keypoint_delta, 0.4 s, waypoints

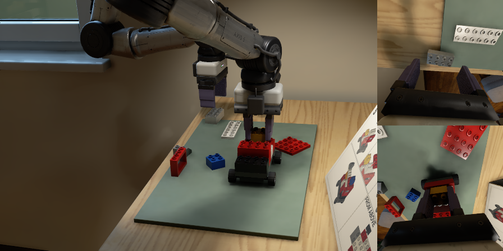R 123 454 1041, 0 100 0, 96 0 -27, 31. L 37 464 1308, 0 100 0, -37 0 -93, 80. Base. Camera 537, -2 38 92, 100 6 0

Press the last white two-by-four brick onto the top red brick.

R500498500512501496487501504 L500500500 B500500500
